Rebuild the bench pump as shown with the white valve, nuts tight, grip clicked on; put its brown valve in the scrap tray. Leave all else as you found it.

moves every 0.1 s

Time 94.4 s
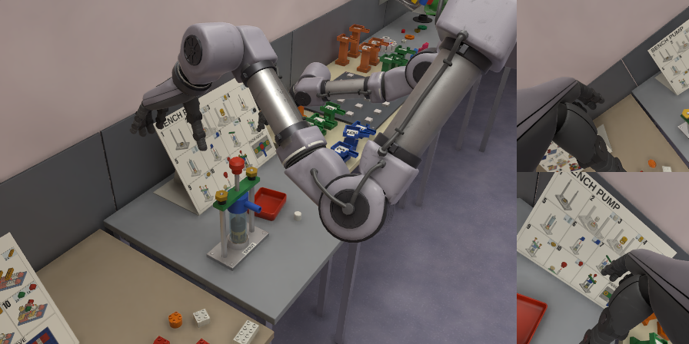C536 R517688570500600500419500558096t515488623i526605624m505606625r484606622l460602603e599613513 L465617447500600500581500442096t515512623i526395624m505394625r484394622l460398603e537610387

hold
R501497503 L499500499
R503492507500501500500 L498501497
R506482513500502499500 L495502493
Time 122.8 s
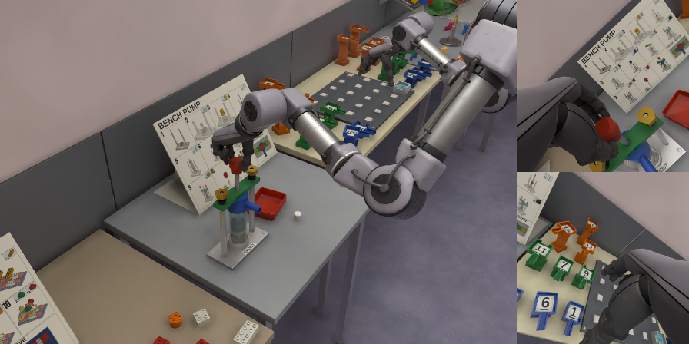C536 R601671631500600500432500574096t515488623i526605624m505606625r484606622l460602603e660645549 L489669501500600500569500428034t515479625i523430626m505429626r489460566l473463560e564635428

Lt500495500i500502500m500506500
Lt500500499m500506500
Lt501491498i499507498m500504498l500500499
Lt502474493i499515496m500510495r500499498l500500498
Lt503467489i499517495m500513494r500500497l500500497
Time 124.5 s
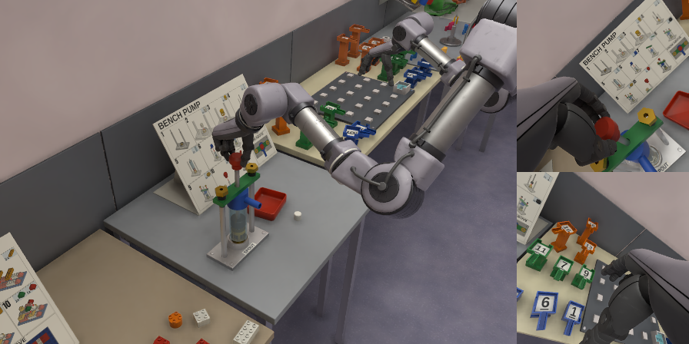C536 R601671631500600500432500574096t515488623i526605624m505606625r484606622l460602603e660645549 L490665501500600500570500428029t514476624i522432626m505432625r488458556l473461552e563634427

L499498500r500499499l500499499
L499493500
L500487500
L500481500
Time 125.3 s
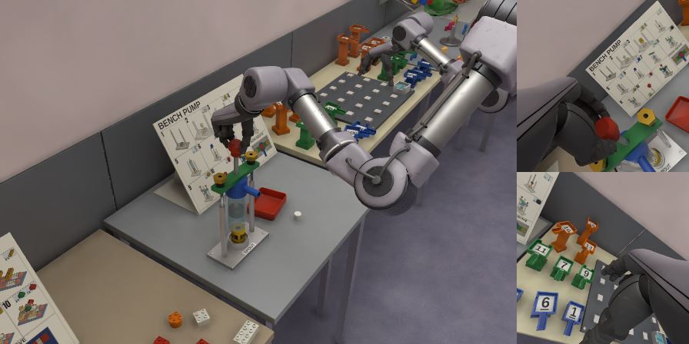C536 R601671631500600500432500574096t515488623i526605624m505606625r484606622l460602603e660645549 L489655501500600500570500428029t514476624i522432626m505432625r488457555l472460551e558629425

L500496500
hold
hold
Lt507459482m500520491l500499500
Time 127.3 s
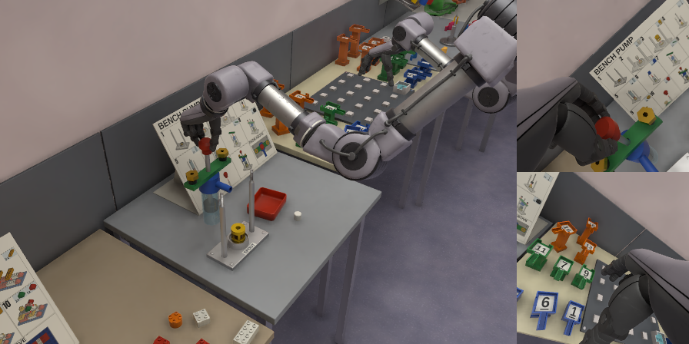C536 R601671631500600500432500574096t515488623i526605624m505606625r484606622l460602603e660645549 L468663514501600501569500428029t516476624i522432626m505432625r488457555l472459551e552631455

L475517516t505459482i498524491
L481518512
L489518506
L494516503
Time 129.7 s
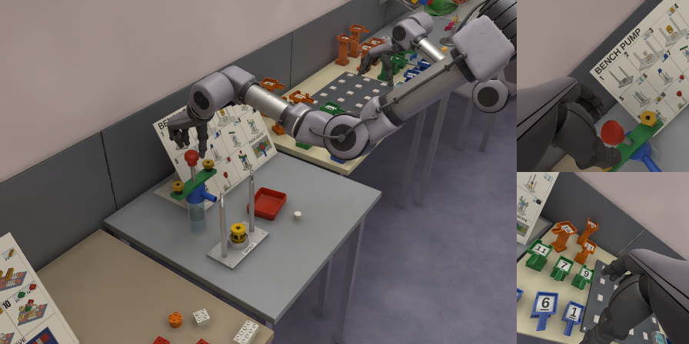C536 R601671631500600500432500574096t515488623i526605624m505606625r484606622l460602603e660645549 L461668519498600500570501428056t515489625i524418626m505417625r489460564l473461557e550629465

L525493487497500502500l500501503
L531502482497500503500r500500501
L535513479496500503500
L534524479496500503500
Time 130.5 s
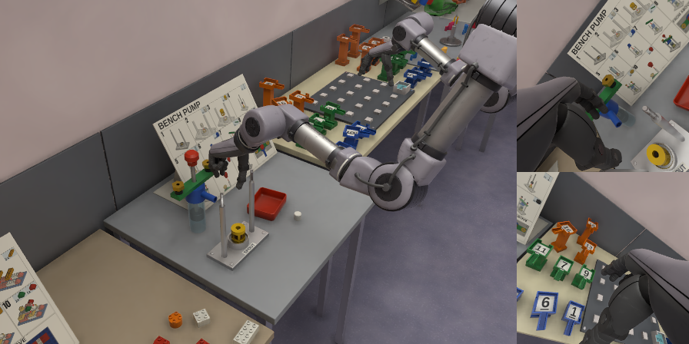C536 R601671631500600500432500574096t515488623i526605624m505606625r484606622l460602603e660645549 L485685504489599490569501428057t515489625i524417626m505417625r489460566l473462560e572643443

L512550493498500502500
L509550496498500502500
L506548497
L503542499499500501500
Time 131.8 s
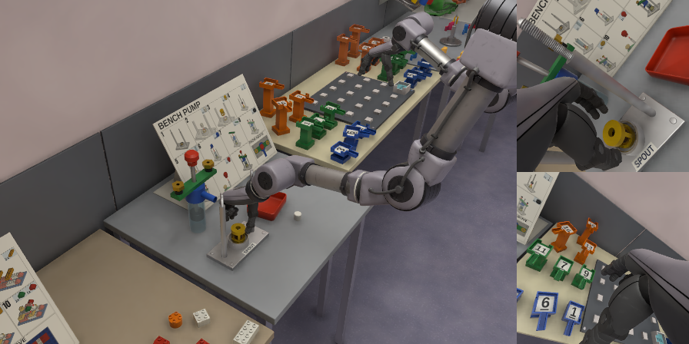C536 R601671631500600500432500574096t515488623i526605624m505606625r484606622l460602603e660645549 L490717502486598487569500428057t515489625i524417626m505417625r489460566l473462560e579648450

L500510500t500495500i500504500m500505500
L500511500m500505500
L500508501t500495500i500504500m500505500
L500504500t500496500i499506500m500505500
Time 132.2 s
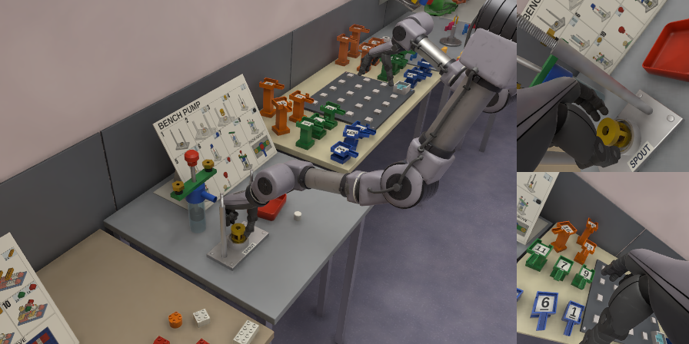C536 R601671631500600500432500574096t515488623i526605624m505606625r484606622l460602603e660645549 L490721502486598487569500428048t515485625i523421626m505422626r489460566l473462560e579648453

L500502500t500496500m500505500
Lt500496500i499506500m500505500
Lt500496500i499507500m500506500
Lt500496500i499507500m500505500
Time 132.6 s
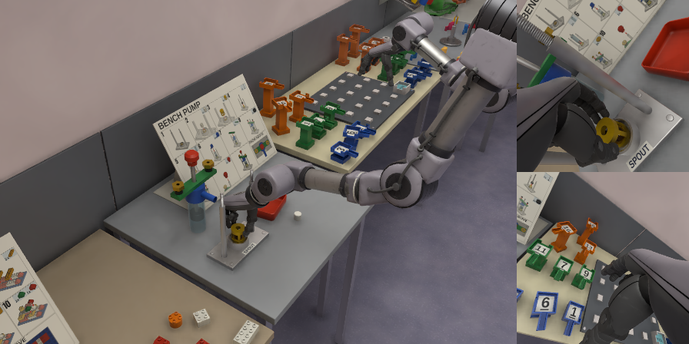C536 R601671631500600500432500574096t515488623i526605624m505606625r484606622l460602603e660645549 L490722502486598487569500428037t515480625i523428626m505428626r489460566l473462560e579648453

Lt500495500i499507500m500506500
Lt500496499i500504499m500502499
Lt501488498i499507498m500505498r500500498l500500498
Lt501480495i499510497m500508497r500500497
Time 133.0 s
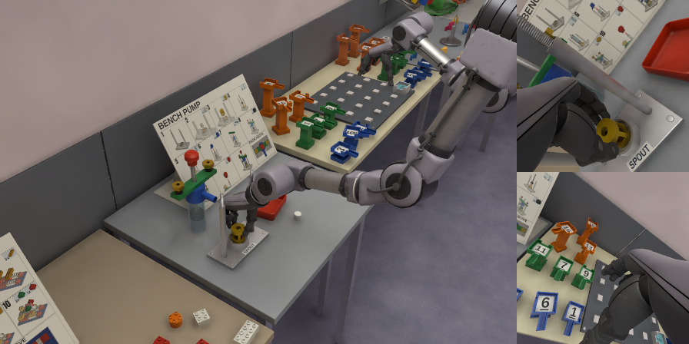C536 R601671631500600500432500574096t515488623i526605624m505606625r484606622l460602603e660645549 L490722502486598487569500428033t515480625i522431626m505431625r489460566l473462559e579648453

L500495500t502477494i499512497m500510497l500500497
L500489500t502477494i499513497m500511497r500500497
L500482499m500511496r500500497l500500498
L501479499l500500498
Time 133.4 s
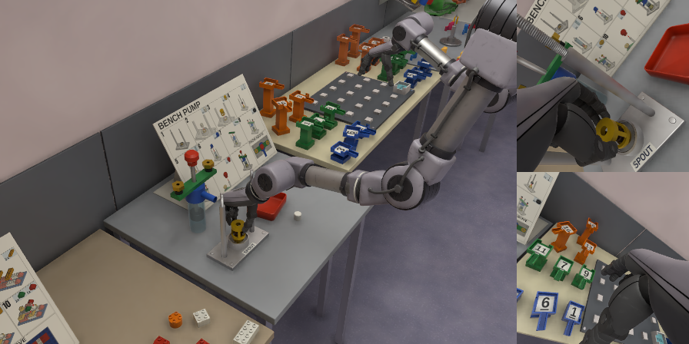C536 R601671631500600500432500574096t515488623i526605624m505606625r484606622l460602603e660645549 L490717502486598487569500428031t515478624i522431626m505431626r489460562l473462556e579648450

L502482498i499513496r500500497l500500498
L505488496
L514496491r500499497l500499498
L523504485
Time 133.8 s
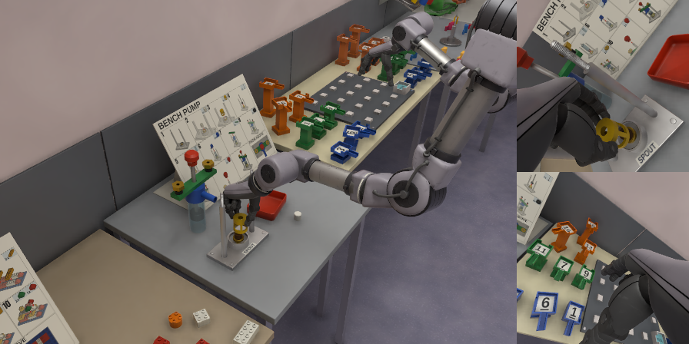C536 R601671631500600500432500574096t515488623i526605624m505606625r484606622l460602603e660645549 L492712500486598487569501428031t515478624i522432626m505432625r489460558l473462554e582648445

L531515479
L532524477r500499499l500499498
L526530481
L518530487
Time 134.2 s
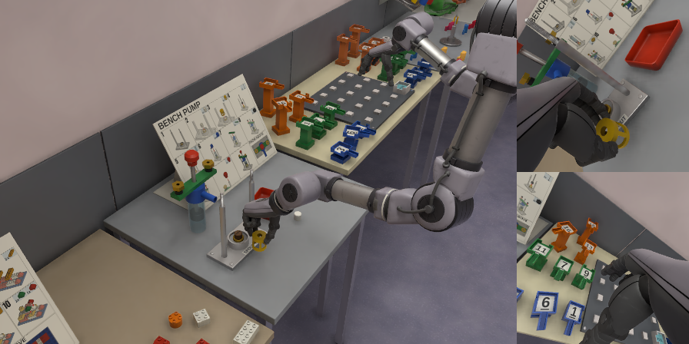C536 R601671631500600500432500574096t515488623i526605624m505606625r484606622l460602603e660645549 L505721491486598487569500428031t515478624i522432626m505432625r488458557l472461552e592649436

L509523494r500499499l500499499
L504515498
L501507500
hold
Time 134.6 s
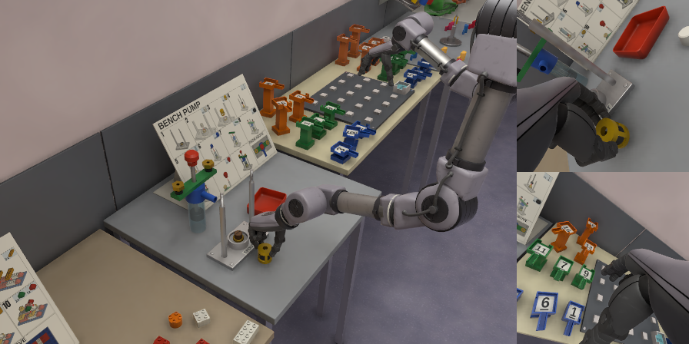C536 R601671631500600500432500574096t515488623i526605624m505606625r484606622l460602603e660645549 L508728489486598487569500428031t515478624i522432626m505432625r488457556l472460551e594650438

hold
L499501500t502483496i499509498m500508498
L499502500t501494499i500503499m500503499
L500502500500499500500t500501500i500499500m500499500
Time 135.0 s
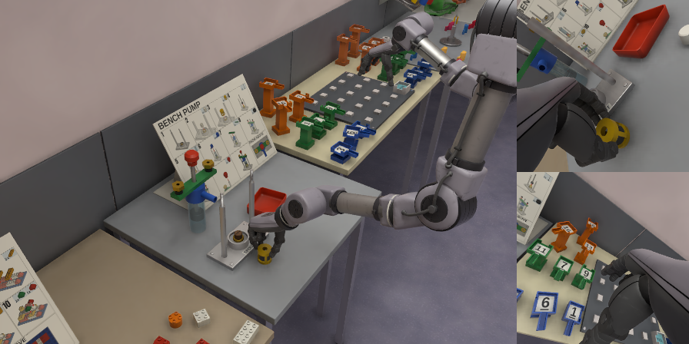C536 R601671631500600500432500574096t515488623i526605624m505606625r484606622l460602603e660645549 L507729489486598487569500428033t515479624i522431626m505431625r488457556l472460551e593650438

L500501500
Li500499500m500499500
Lt500501500i500499500m500499500
hold
L500496500t500503500i500497500m500496500
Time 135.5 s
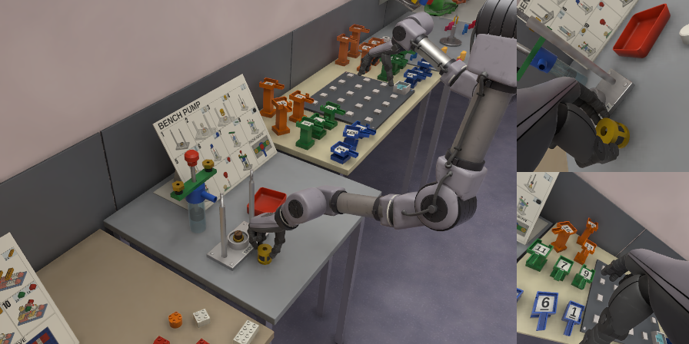C536 R601671631500600500432500574096t515488623i526605624m505606625r484606622l460602603e660645549 L508729489486598487570500428037t515481625i523429626m505429626r488457556l472460551e594650438

L500490500m500497500
L497485502i500497500m500497500r500501502l500501502
L492482505t500499500i500498500r500501505l500501504
L481482514t500498500r500503507l500501504
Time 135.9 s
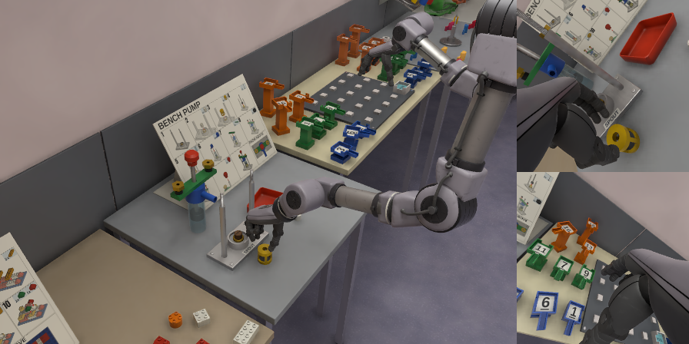C536 R601671631500600500432500574096t515488623i526605624m505606625r484606622l460602603e660645549 L505722491486598487570500428042t515483625i523426626m505426626r488458559l472461554e593649437

L470485521r500502506l500501505
L466492524r500501505l500501504
L469499522t500499500l500501504
L479505515499501500500r500500502l500501502
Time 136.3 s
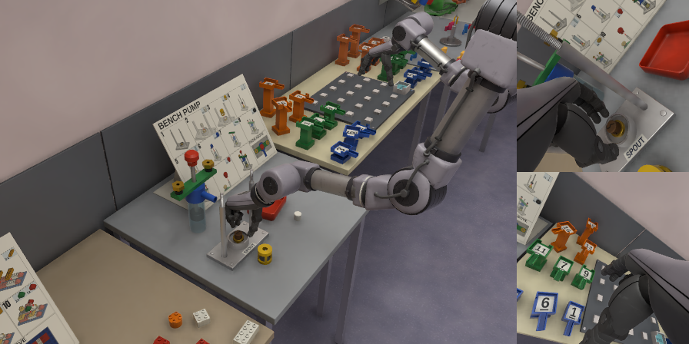C536 R601671631500600500432500574096t515488623i526605624m505606625r484606622l460602603e660645549 L492720500486598487570500428040t515481625i523426626m505426626r489460565l473462559e582648448

L489507508
L496506503500500500500r500500501
hold
hold
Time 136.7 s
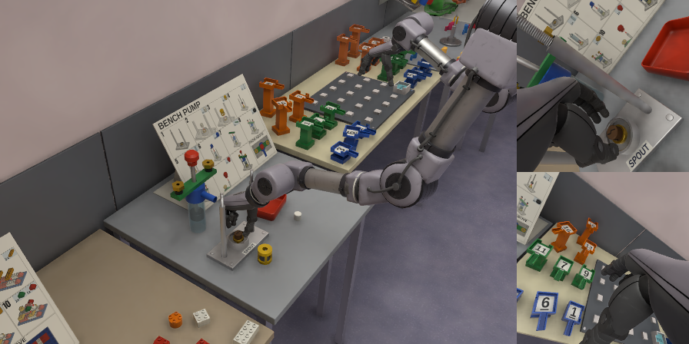C536 R601671631500600500432500574096t515488623i526605624m505606625r484606622l460602603e660645549 L490722502486598486569500428040t515481625i523426626m505426626r489460566l473462559e579648453

L500505500t500498500i500502500m500502500
L500511500t500495500i499506500m500505500
L500512500t500495500m500506500
L500509500t500495500i499507500m500506500
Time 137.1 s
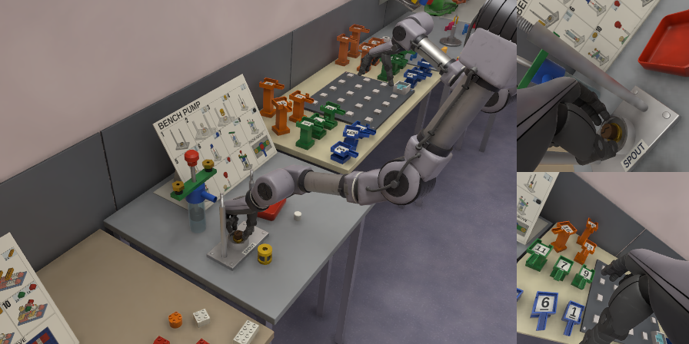C536 R601671631500600500432500574096t515488623i526605624m505606625r484606622l460602603e660645549 L490726502486598487569500428030t515477625i522431626m505431626r489460566l473462559e578647455

Lt500495500i499507500m500506500
Lt500495500i499507500m500506500
Lt500495500i499507500m500506500
Lt500495500i499507500m500506500
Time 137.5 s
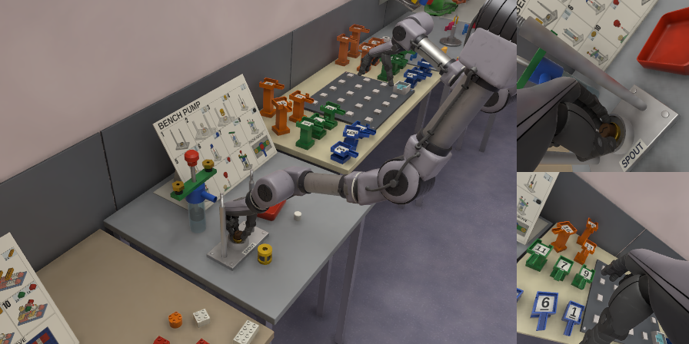C536 R601671631500600500432500574096t515488623i526605624m505606625r484606622l460602603e660645549 L490726502486598487569500428018t515471625i522438626m505438626r489460566l473462559e578647456

Lt500495500i500502500m500506500
L500501499t500499500i500504499m500501500
Lt501491497i499507497m500504497r500500499
Lt502483494i499511496m500507496r500500497l500500497
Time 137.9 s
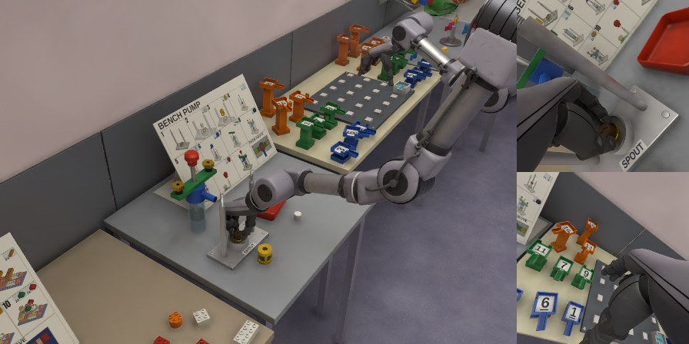C536 R601671631500600500432500574096t515488623i526605624m505606625r484606622l460602603e660645549 L490726502486598487569500428015t515471625i522440626m505440625r489460566l473462559e578647456

L501500499t502477492i499514495m500510495
L500495499r500500497
L501489499t502479493r500500497l500500498
L505485496500501500500t502482495i499512496m500508497l500500498
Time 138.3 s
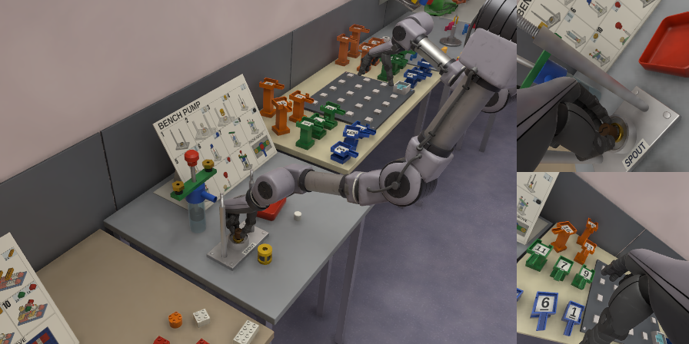C536 R601671631500600500432500574096t515488623i526605624m505606625r484606622l460602603e660645549 L490723501486598486569500428014t514469624i522440626m505441625r489460562l473462556e579647454

L511483493t502485496i499510497m500506498r500500497l500500498
L522481489500503500500r500499497l500499498
L532481487500505500500t503484495i499511496m500507497l500499498
L536485492500506499500t503482494i499512496m500508496r500499497l500499498
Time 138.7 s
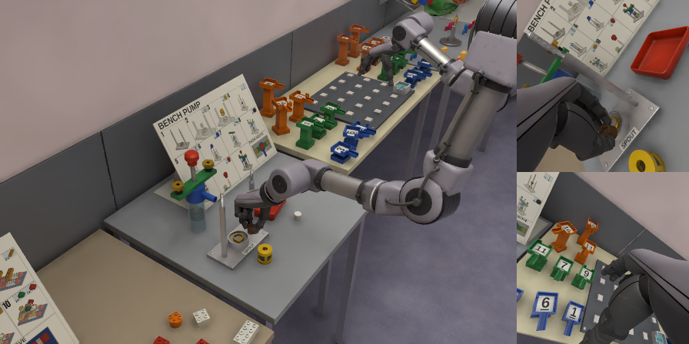C536 R601671631500600500432500574096t515488623i526605624m505606625r484606622l460602603e660645549 L501715496485598487565500424014t514470624i522440626m505441625r488459558l473461553e586649442

L535489501500507499500t503479493i499513495m500509496r500499498l500499498
L531494515500508500500t503478492r500499498
L526500525500508500500i499513495r500499499l500499499
L518507537501508499500t503482494i499512496m500507497r500499499l500499499
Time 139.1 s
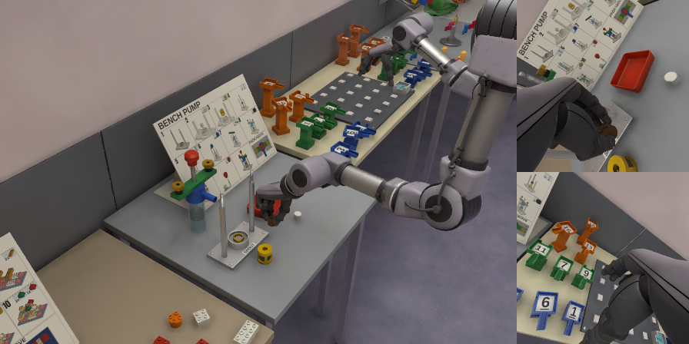C536 R601671631500600500432500574096t515488623i526605624m505606625r484606622l460602603e660645549 L513714504484598489556500417013t515469624i522440626m505441625r488458556l472460551e596651440

L511510547501508499500t502485496i499510497m500506498
L505514553500508500500
L499516552500507500500t502484495i499511496m500506497
L495519551500506500500
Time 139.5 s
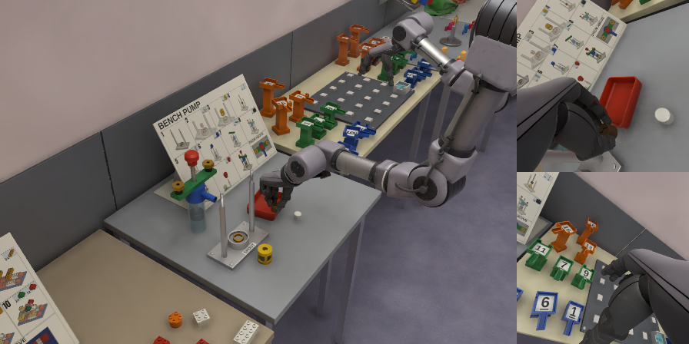C536 R601671631500600500432500574096t515488623i526605624m505606625r484606622l460602603e660645549 L515720526483598491547500412014t515470624i522440626m505441625r488457556l472460551e596652460

L492520547500506500500t502481494i499512496m500507496
L492521540500505500500t503479493i499513495m500508496
L492519529501503500500t503478492
L495517516
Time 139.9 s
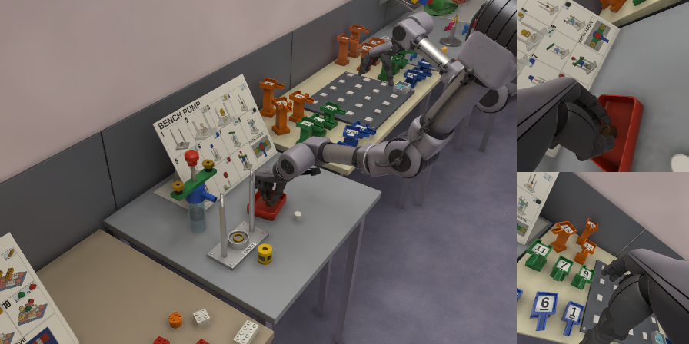C536 R601671631500600500432500574096t515488623i526605624m505606625r484606622l460602603e660645549 L511729542483598492541500409013t515469624i522440626m505441625r488457556l472460551e587647479

L498513506500501500500
Lt503482494i499512496m500507497
L500502499t502485496i499511497m500506498
hold
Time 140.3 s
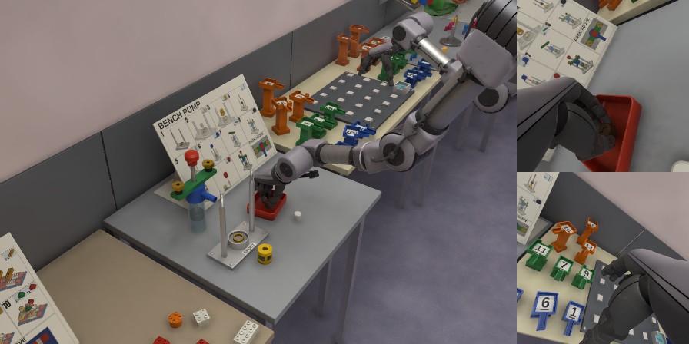C536 R601671631500600500432500574096t515488623i526605624m505606625r484606622l460602603e660645549 L511732543483598492540500408014t515470624i522440626m505441625r488457556l472460551e584645482

hold
L500501500t502488497i499508497m500504498
L500503500t501496499i500502499m500501499
Lt500500499i500499500m500499500
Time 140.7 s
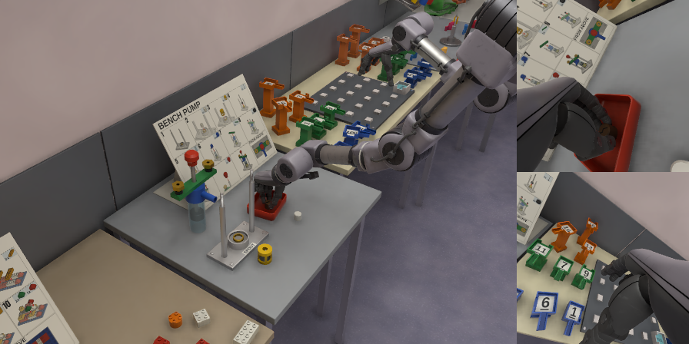C536 R601671631500600500432500574096t515488623i526605624m505606625r484606622l460602603e660645549 L511733543483598492540500409015t515471625i522440626m505440625r488457556l472460551e584645482

Lt500501500i500499500
Li500499500m500499500
Li500499500m500499500
Lt500502500i500497500m500496500
Lt500505500i501493500m500493500r500501503l500501502
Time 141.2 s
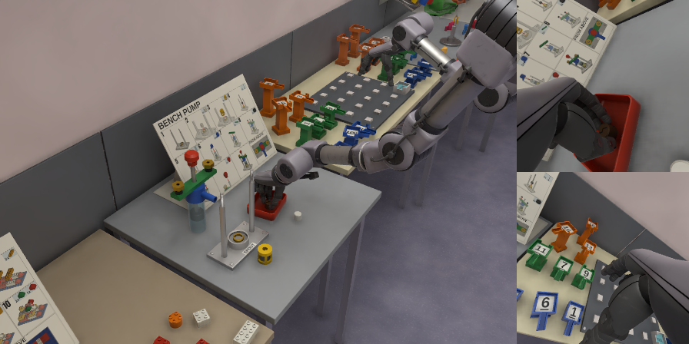C536 R601671631500600500432500574096t515488623i526605624m505606625r484606622l460602603e660645549 L511733542483598492540500409019t515472625i522438626m505438625r488457556l472460551e584645482

Lt500502500i500496499m500497500r500501505l500501504
L500497500t500501500m500498500r500501505l500501504
L500492500t500503500i500497499m500497500r500501506l500501505
L501488500t500507500i501493500m500493500r500501505l500501504
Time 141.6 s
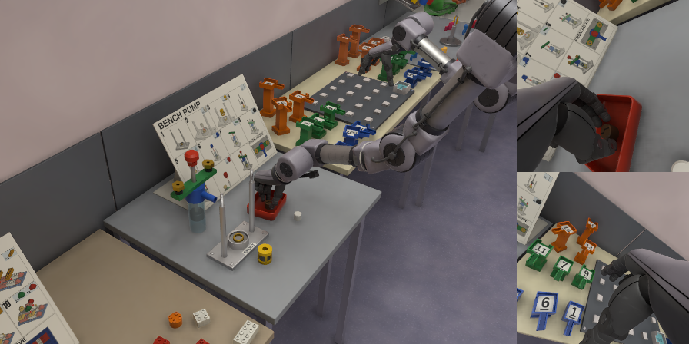C536 R601671631500600500432500574096t515488623i526605624m505606625r484606622l460602603e660645549 L511731543483598492540500409027t515475625i522433625m505434625r488459561l473461555e584645481

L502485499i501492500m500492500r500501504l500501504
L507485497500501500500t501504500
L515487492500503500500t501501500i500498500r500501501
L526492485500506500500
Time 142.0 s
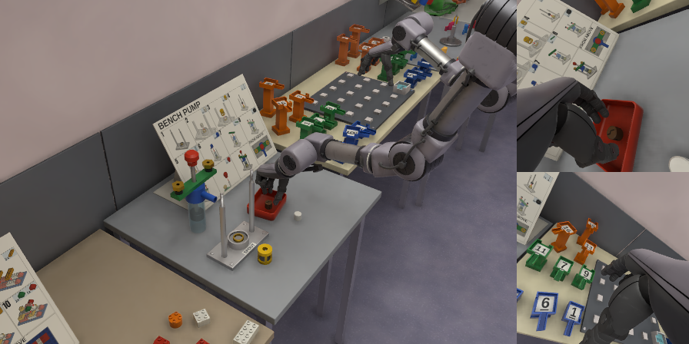C536 R601671631500600500432500574096t515488623i526605624m505606625r484606622l460602603e660645549 L514725541483598493539500408040t515481625i523425625m505426625r489460565l473462559e590648476

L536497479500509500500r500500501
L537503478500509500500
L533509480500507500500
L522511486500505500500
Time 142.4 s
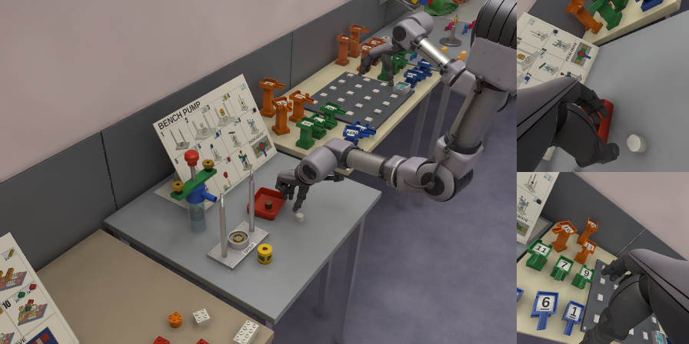C536 R601671631500600500432500574096t515488623i526605624m505606625r484606622l460602603e660645549 L529726532481598495527500404040t515481625i523426625m505426625r489460566l473462559e603652464

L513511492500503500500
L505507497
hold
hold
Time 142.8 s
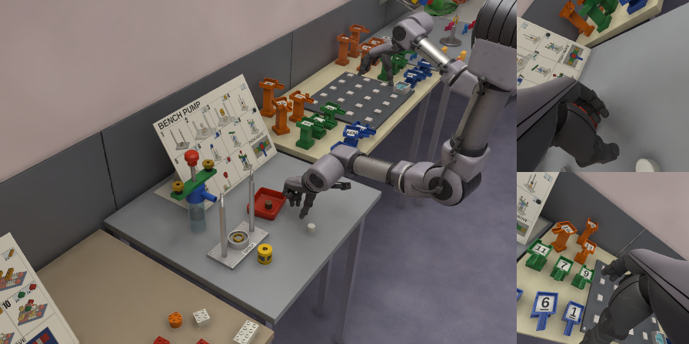C536 R601671631500600500432500574096t515488623i526605624m505606625r484606622l460602603e660645549 L533729530481598495525500403040t515481625i523426625m505426625r489460566l473462559e605653462

hold
hold
L503499495
L507498488
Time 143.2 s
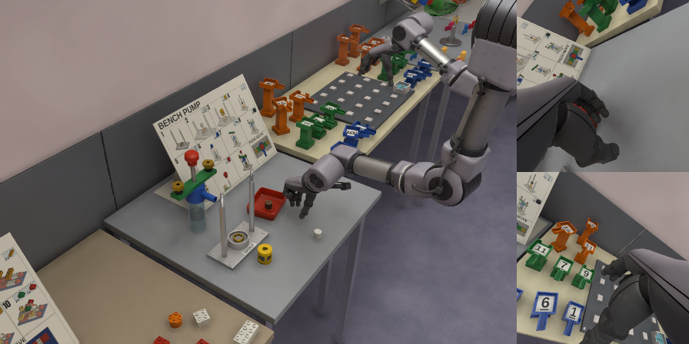C536 R601671631500600500432500574096t515488623i526605624m505606625r484606622l460602603e660645549 L533728529481598495525500403040t515481625i523426625m505426625r489460566l473462559e606653462

L515497478
L520495470
L522497466500501500500
L521500468
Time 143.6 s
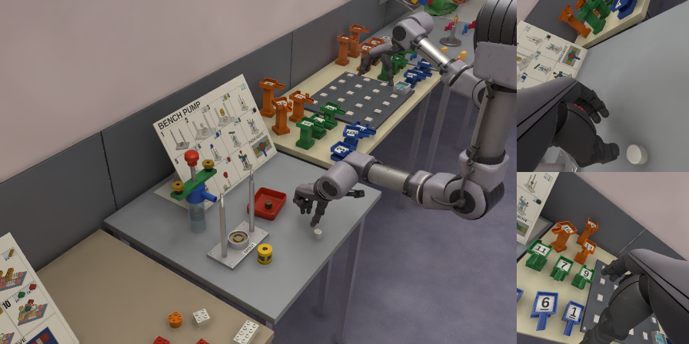C536 R601671631500600500432500574096t515488623i526605624m505606625r484606622l460602603e660645549 L541727517481598495524500403040t515481625i523426625m505426625r489460566l473462559e614653450

L514504479
L507506490
L502504497
hold
